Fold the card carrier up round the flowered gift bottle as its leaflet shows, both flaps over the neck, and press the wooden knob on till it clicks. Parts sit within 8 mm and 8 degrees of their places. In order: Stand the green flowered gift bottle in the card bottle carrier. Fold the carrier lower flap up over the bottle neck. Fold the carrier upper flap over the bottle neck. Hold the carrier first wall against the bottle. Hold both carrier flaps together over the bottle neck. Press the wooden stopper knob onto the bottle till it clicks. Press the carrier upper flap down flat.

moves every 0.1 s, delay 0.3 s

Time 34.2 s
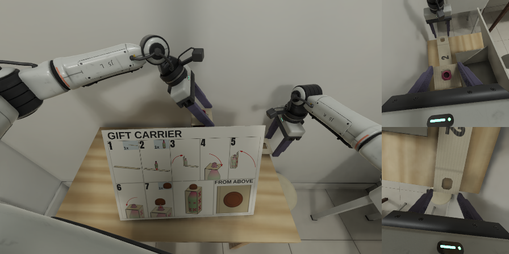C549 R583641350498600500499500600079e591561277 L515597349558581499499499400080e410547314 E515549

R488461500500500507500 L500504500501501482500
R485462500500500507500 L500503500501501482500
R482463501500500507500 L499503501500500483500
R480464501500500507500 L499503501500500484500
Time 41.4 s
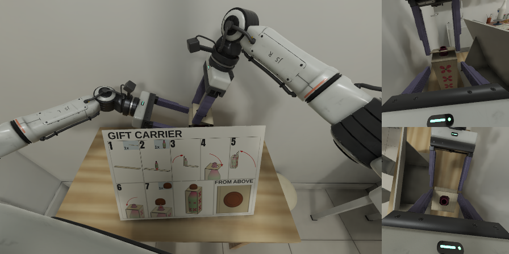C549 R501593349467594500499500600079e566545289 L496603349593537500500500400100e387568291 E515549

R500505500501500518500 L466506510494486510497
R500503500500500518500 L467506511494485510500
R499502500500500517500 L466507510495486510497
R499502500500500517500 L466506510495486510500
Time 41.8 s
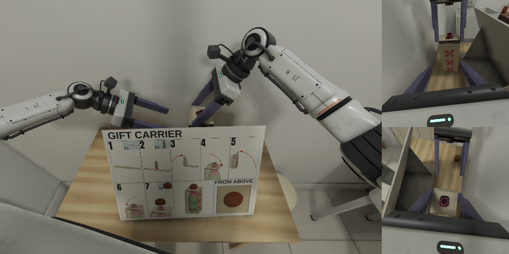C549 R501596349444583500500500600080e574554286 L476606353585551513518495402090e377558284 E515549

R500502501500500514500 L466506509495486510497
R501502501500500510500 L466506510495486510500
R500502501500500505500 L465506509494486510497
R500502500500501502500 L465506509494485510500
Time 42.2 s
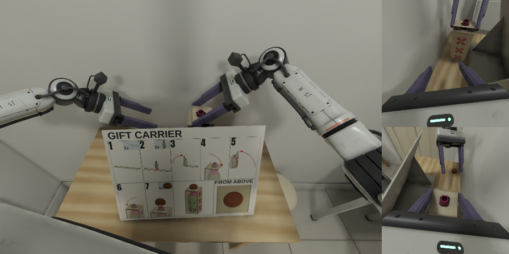C549 R501595349425566500499500600080e579563281 L461608357572565526540491409084e372550279 E515549

L465506509495485510497
L465506508495486510500
R500502501500500500500 L465506508495486510497
L465506508495486510500
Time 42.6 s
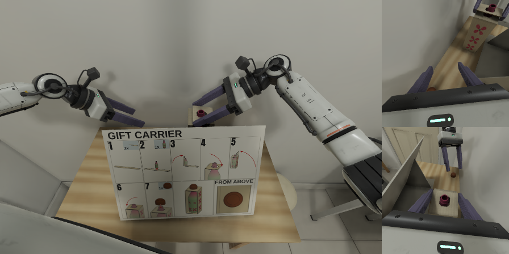C549 R501595349420560500500500600079e580566280 L446611361554577534561492421078e369545276 E515549

L467511507495486509497
L471520507495487508500
L480528505497492506500
L491533502499497503500
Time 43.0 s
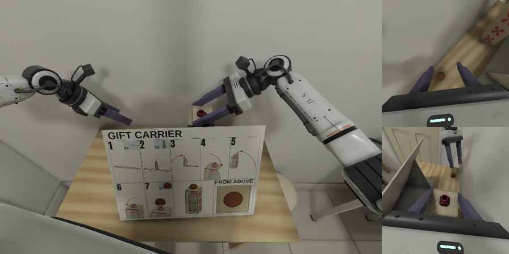C549 R501595349420560500500500600079e580566280 L432613364537585537575496434075e369543275 E515549

L497528500
L500518500500499500500
R500502500 L500509500
L500505500
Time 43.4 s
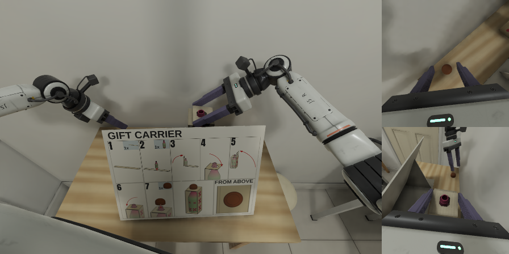C549 R501595349420560500500500600079e580566280 L423626366525590536583500444072e370546277 E515549

hold
hold
L500501500500500500496
L501505500
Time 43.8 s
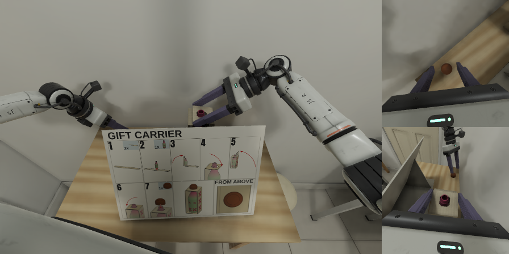C549 R501595349420560500500500600079e580566280 L423629366524590537584500445072e371548278 E515549

L501512500
L500520500e503505504
L500525500e504506505
L500521501
L500515500
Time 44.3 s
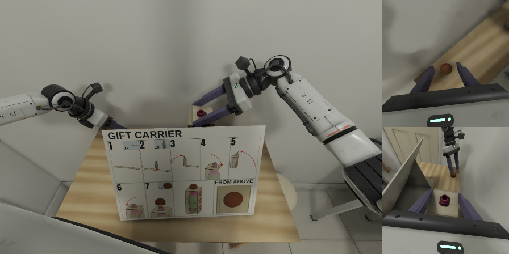C549 R501595349420560500500500600079e580566280 L423632366524590537584500445072e371549279 E515549

L500507500
hold
hold
hold
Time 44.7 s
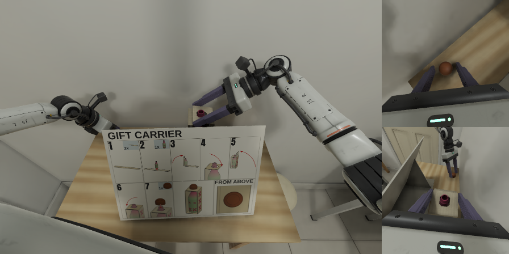C549 R501595349420560500500500600079e580566280 L423640366524590537583500445068e373551280 E515549

L500500500500500500460
L500500500500500500460
L500500500500500500460
L500501500500500500460
L499501500500500500490
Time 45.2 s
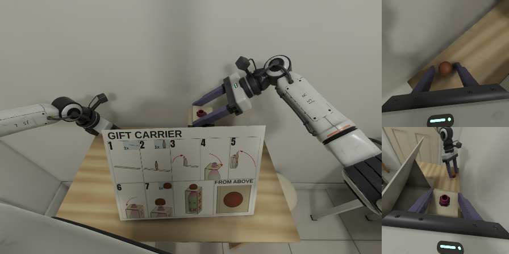C549 R501595349420560500500500600079e580566280 L423641366524590537584500445068e373552280 E515549

L499501500499500500490
L500500500499500500490
L500495500
L500487501
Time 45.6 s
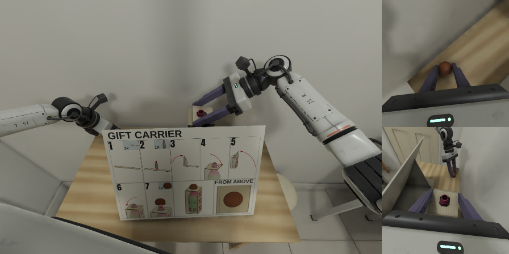C549 R501595349420560500500500600079e580566280 L423641366524590537584500445044e373552280 E515549

L501475501
L502465500500501500500
L510460497500505500500
L520460495500510500500
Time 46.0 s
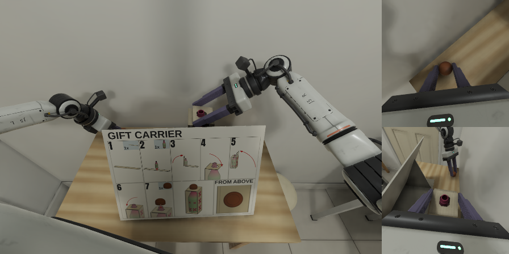C549 R501595349420560500500500600079e580566280 L423639366525590536584499445044e372551280 E515549

L529466492500514500500
L535472491500517500500
L538475490500518500500
L539475490499519500500
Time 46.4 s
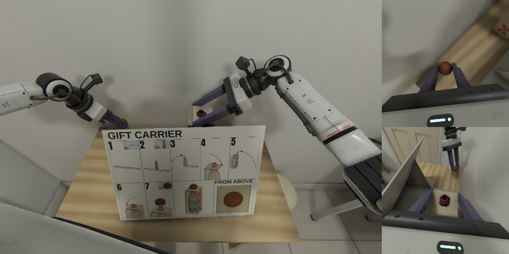C549 R501595349420560500500500600079e580566280 L428622364527590535579500439044e371546278 E515549

L538475490499519500500
L537475490500518500500
L537475489500518499500e514500519
L537475489500518499500e516498521
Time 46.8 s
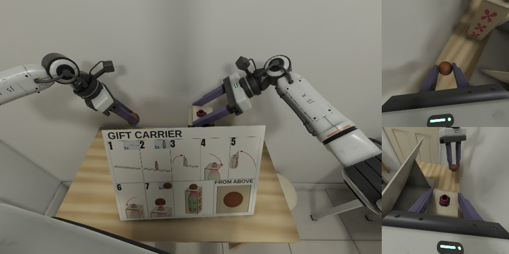C549 R501595349420560500500500600079e580566280 L444610360535590526560500420044e374547283 E515549

L537475490500518500500
L537476489500518500500
L538475489500518500500
L538476490500517500500
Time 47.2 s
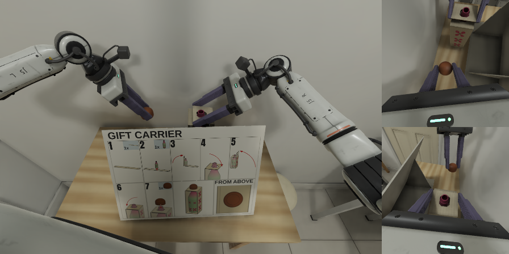C549 R501595349420560500500500600079e580566280 L462597355542590514532500405044e380547292 E515549

L539482493500513500500
L539489495500508500500
L536495498500504499500
L532499500500501499500
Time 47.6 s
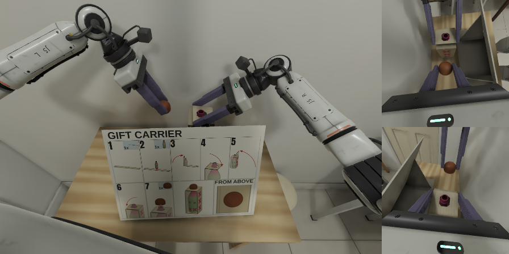C549 R501595349420560500500500600079e580566280 L479587350544590503506500400044e391547303 E515549

L523501500
L514501500
L506500501
L503500501
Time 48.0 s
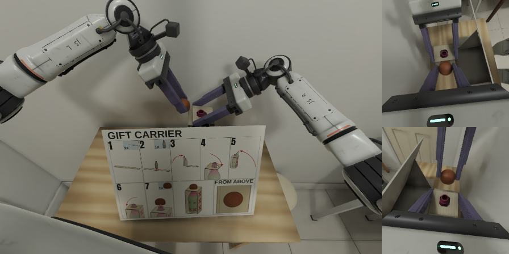C549 R501595349420560500500500600079e580566280 L494585349544590500500500400044e403547311 E515549

L501500500
hold
hold
hold
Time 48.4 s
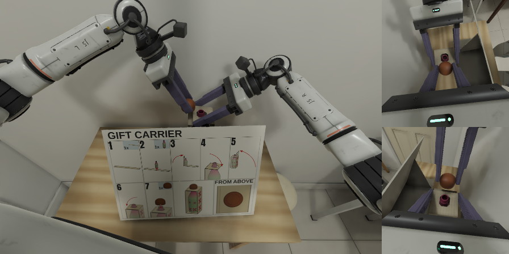C549 R501595349420560500500500600079e580566280 L497585349544590500501500400044e406547312 E515549

L505501500
L511501500
L519502499
L523503499
L518506500
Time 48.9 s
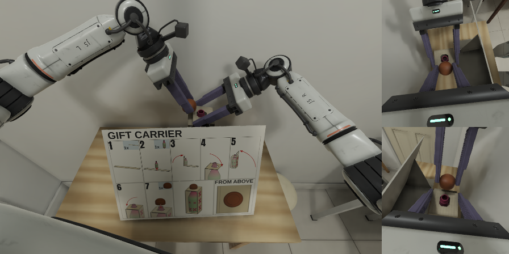C549 R501595349420560500500500600079e580566280 L498585349544590500501500400044e406547312 E515549

L511508500
L505510500
L501511500
L499512500
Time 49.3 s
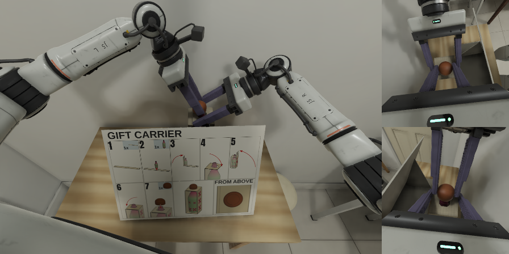C549 R501595349420560500500500600079e580566280 L506587349544590500501500400044e413548315 E515549

L499511500
L500511500
L499513500
L498515500
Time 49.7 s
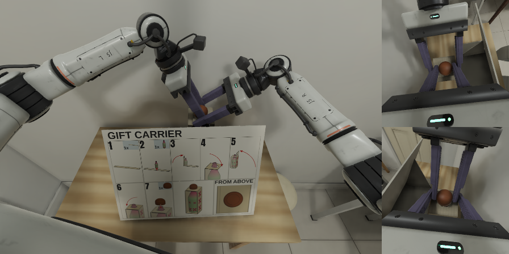C549 R501595349420560500500500600079e580566280 L507591349544590500501500400044e413550315 E515549

L498516500
hold
hold
L497517500
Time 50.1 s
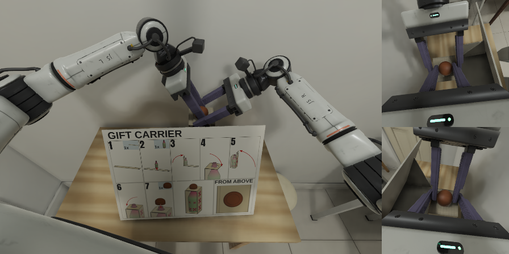C549 R501596350421561500500500600080e580566280 L508593349546589501501500400044e412551315 E515549

L497518500
L497519500
L497521500
hold
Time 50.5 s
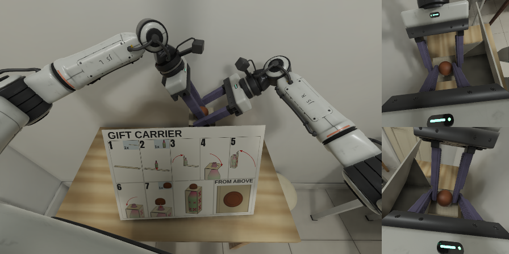C549 R501596350421561500500500600080e580566280 L508593349546589501501500400044e412552315 E515549

hold
L498509499
R498498501500500501521 L499503499499500503511
L500502499
hold
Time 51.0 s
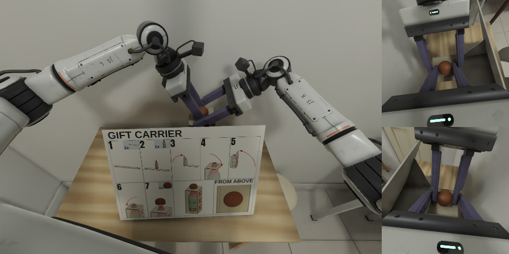C549 R501596350421561500500500600079e580566280 L508594349546589501501501400044e412552314 E515549

hold
R500500500
hold
R501500500 L499499500
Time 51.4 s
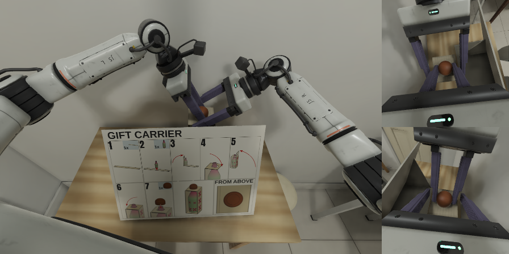C549 R501596349420560500500500600100e580566280 L508594349544590501501500400045e413551314 E515549

R507495500 L496492500
R516489500 L491483500
R528480500500500499500 L481472500
R538474500500499498500 L471464500
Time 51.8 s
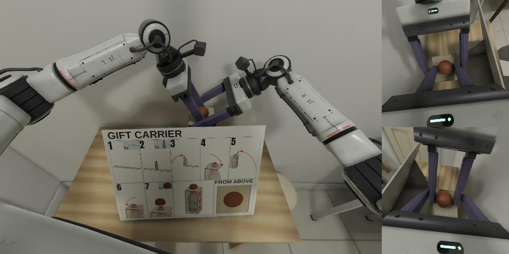C549 R501596349420560500500500600100e580566279 L507594349544590500501500400055e413551314 E515549

R545474500500499493500 L463464500
R548477499500500488500 L461470500
R548480500500500485500 L469478500
R547484500499500484500 L480485500
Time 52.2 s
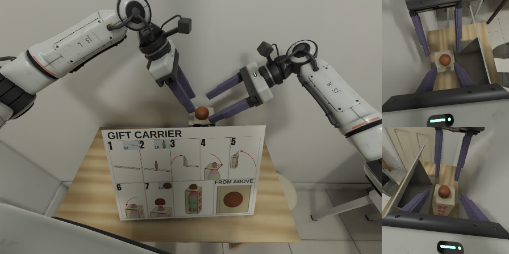C549 R515586350422563500499500600100e586562279 L497581349544590500501500400055e408546313 E515549

R537488500499500486500 L490494500
R524493500500500490500 L497499500
R511497500
hold
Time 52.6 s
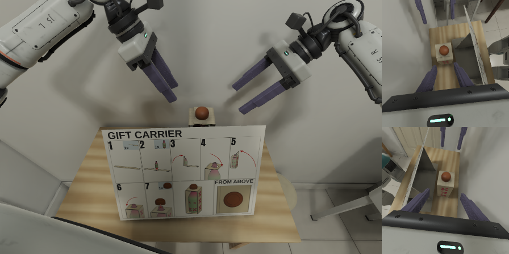C549 R534578350436576500500500600100e592549280 L486572349544590500501500400055e399542310 E515549

R500500501
hold
R500500500
hold
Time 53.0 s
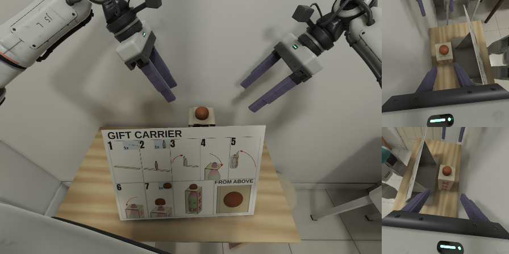C549 R540576349443582500500500600100e593545280 L485572349544590500501500400055e399542309 E515549

hold
hold
hold
hold
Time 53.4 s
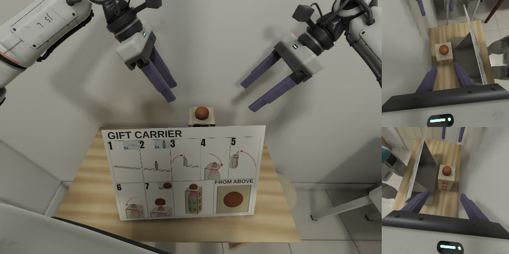C549 R540576350442582500500500600100e593545280 L485572349544590500501500400055e399542309 E515549

hold
hold
hold
hold
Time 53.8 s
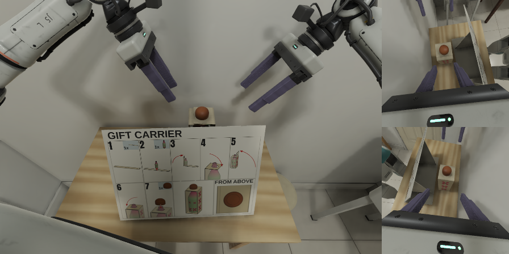C549 R540576350442582500500500600100e593545280 L485572349544590500501500400055e399542309 E515549

done
